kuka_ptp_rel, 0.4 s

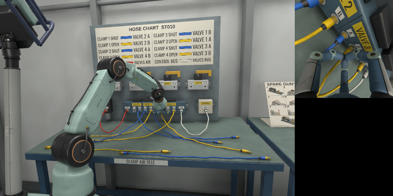R joints 30 26 84 49 29 0, 632 -277 95, 67 -4 -74, 30 -89 33, 5, tips 0 -10 133, 11 6 130, -7 6 134. Torso joints 151. Base. Camera -706 -402 463, 97 16 -19, 15 -99 -4

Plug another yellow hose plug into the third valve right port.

PTP_REL {A1 -0.40, A2 1.48, A3 -2.29, A4 -1.59, A5 0.30, A6 1.92}
GRIP(0.0)
SET_thumb({thumb_x 0.0, thumb_y 1.3, thumb_z -0.6})
SET_index({index_x -2.4, index_y -2.1, index_z -1.1})
SET_middle({middle_x 2.1, middle_y -0.9, middle_z -1.1})
SET_base({forward -0.3, left 0.0, turn_left -0.03})
